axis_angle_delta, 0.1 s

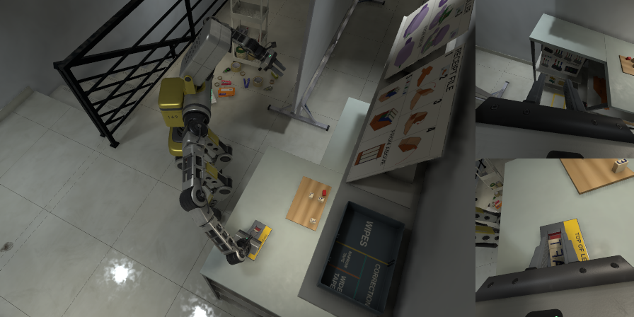R 300 -550 40, 42 67 -61, 85 -53 0, 25. L 469 268 231, 76 -31 -57, -37 -93 0, 36. Base. Camera 261 -1016 1439, -2 52 -85, 100 -1 -3

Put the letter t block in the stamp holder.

right position: -0.1 -0.2 -0.2; rotation: -0.93 0.36 0.01 0.5; gripper: 3.5
left position: 0.0 0.0 0.0
base: 0.0 0.0 0.0
